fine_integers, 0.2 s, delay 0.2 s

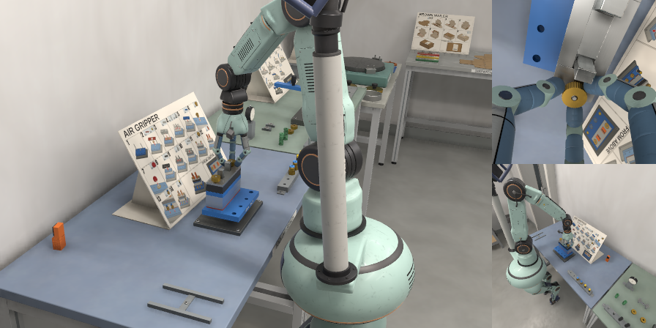R 282 -144 147, -1 1 -100, 98 -21 -1, 24, tips 0 -19 146, 18 10 147, -17 11 147. Base. Camera -218 1173 768, 30 -86 -41, -94 -34 3
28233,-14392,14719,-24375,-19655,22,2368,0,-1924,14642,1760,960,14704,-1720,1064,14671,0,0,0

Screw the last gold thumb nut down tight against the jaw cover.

28228,-14398,14721,-24265,-19829,47,411,0,-749,14179,164,85,13968,-296,209,13936,-2,5,-1
